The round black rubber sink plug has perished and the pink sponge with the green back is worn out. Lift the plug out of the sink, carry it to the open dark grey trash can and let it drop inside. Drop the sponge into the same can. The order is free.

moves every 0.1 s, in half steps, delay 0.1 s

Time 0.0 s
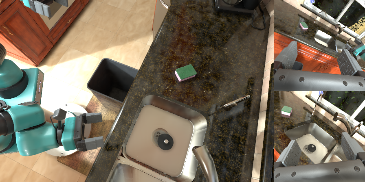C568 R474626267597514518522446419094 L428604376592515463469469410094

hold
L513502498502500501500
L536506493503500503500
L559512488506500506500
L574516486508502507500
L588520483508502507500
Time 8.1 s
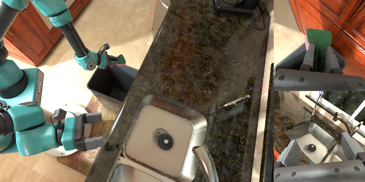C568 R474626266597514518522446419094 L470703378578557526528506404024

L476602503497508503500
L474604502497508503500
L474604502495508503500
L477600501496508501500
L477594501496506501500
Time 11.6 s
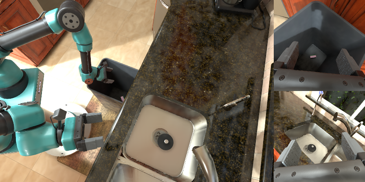C568 R474626266597514518522446419094 L458750379578561512516500401088

R521512499504504506500 L501484517500496500500
R545524498511506512500 L501466536500492500500
R564534496516510516500 L501452553500490500500
R578542494519512519500 L502442564502488501500
R590552494520512521500 L503432573501486503500
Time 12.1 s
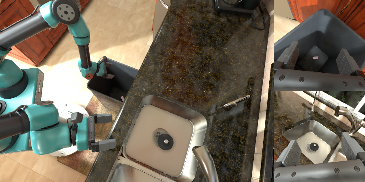C568 R485631266597521514522456413094 L458742387577561517522500402088

R593556493522514524500 L502428577499486502500
R593560493520512523500 L501426580500486500500
R594564491520512521493 L500424582500484500500
R590566490518510521500 L499426580500484500500
R585568490515508520489 L498428575500486500500
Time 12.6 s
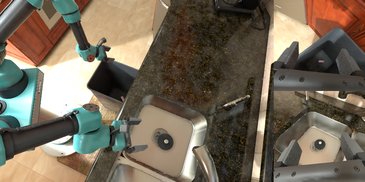C568 R510648264592539509519479404087 L459722409574562528535500406088

R582576489515508518500 L498434571500488500500
R577580490513506517493 L496442562500490500500
R573586490511504516500 L496454549500490500500
R564588490513504513494 L499468535500494500500
R555598493511504512500 L500484519500496500500
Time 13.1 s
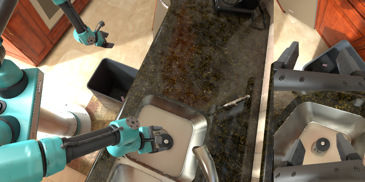C568 R532669261585552510516494401069 L458707425571562535544500410088

R544600495509504511495
R530606499504506512500
R516606503503508511500
R509602505501508511500 L500500500
R504586506499508508500
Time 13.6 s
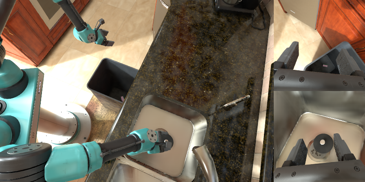C568 R541698261579561509510502401062 L458706427570562536546500411088

R503566505498508506500
R501550504497506503500
R499526502497504501500
hold
hold
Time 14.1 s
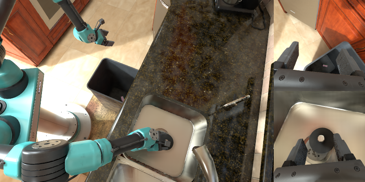C568 R542711262577564503504500400062 L458705427570562536545500411088

hold
R511516504499500502487 L500500500
R524534504
R531546502
R528548503
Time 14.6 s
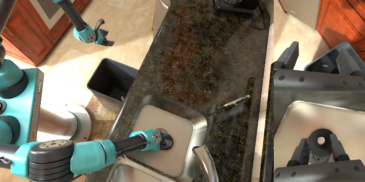C568 R545716262576565503504500400049 L458705427570562536546500411088

R522546503
R516536501500500500462
R511526499
R504518499
R502506501
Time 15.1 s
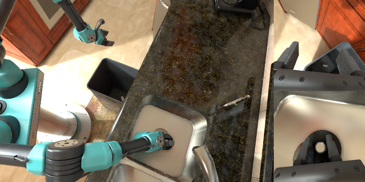C568 R550726263576565503504500400027 L458705427570562536545500411088

R501504503
hold
hold
R504484501501498498500
R508460501502496494500
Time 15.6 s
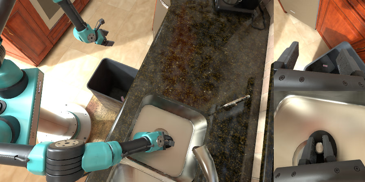C568 R550726263576565503504500400018 L458705427570562536546500411088

R510432501501494492500
R509416503499494491500
R507404511499494489500
R502398520501492490500
R494394532501492490500
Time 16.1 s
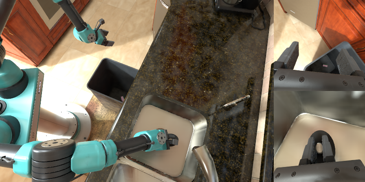C568 R552706265581558508510499401016 L458705427570562536545500411088

R483400539499492491500
R471410549500492494500
R461412555499492496500
R453424560499490497500
R448430563501490498500
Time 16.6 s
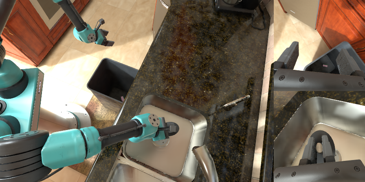C568 R545680277584553514518498402016 L458705427570562536545500411088

R443440565503490499500
R437444570500490500500
R434452571500490500500
R433458570500488500500
R429462574500488500500
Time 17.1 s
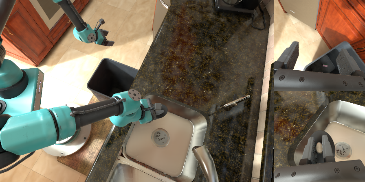C568 R530666293583552522526499403016 L458705427570562536545500411088

R429468574500490500500
R429476576500490500500
R426480579501488498500
R426488579500488500500
R426496579500488500500
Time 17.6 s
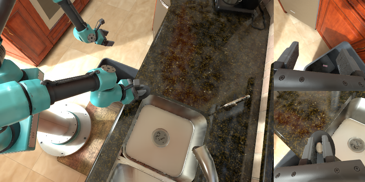C568 R508657316580551531537498407016 L458705427570562536546500411088

R426506579500488500500
R428514579500488500500
R430526578499488502500
R432536579499488502500
R440548575497488501500
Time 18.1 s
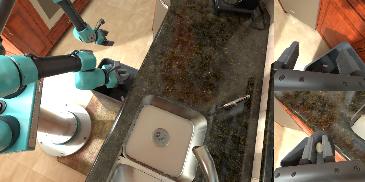C568 R488661338575552540547498412016 L458705427570562536546500411088

R447560571497490501500
R455572565497490501500
R462580559497490501500
R469588555499492502500
R472592552499492502500
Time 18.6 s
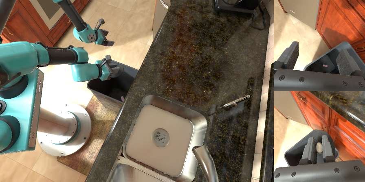C568 R475680356571554546556497417016 L458705427570562536546500411088

R479596546497492503500
R482594542499492502500
R482598541499492502500
R483600539499492502500
R486600537499492502500
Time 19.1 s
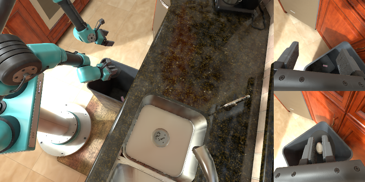C568 R470704367566556549561497421016 L458705427570562536546500411088

R486600535501492503500
R489600534502492501500
R487600532502492501500
R488594530501492503500
R490580524502494501500
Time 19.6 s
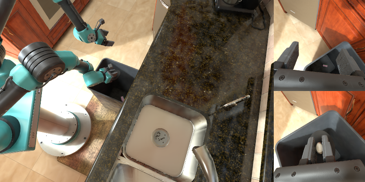C568 R466734378561557555568499426016 L458705427570562536546500411088

R492564518502494501500
R491550514
R496524507500498500500
R499508504
hold
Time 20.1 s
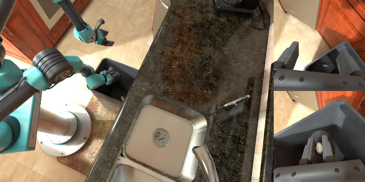C568 R464747382559557558570500429016 L458705427570562536546500411088

hold
R501500498500500500540
hold
hold
hold
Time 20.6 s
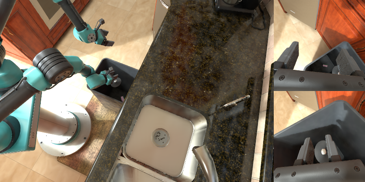C568 R464747382559557558570500429030 L458705427570562536545500411088

hold
hold
R498496499
R490478492
R482456484
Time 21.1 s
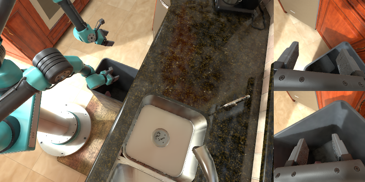C568 R464747381559557558570500429056 L458705427570562536545500411088

R477434475
R471424472
R471424472
R473428472
R476438477
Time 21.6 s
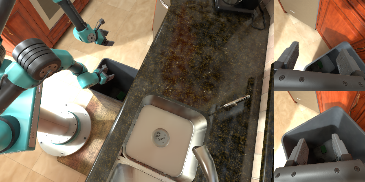C568 R458730375559557558570500429056 L458705427570562536545500411088

R482454484
R490476491
hold
R500500500
hold
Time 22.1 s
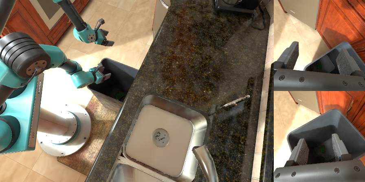C568 R453720371559557558570500429056 L458705427570562536545500411088

hold
hold
hold
hold
hold
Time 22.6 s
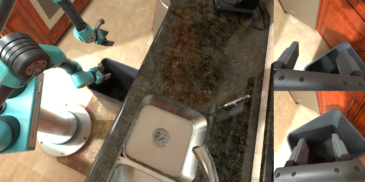C568 R454720371559557558570500429056 L458705427570562536545500411088

hold
hold
hold
hold
hold
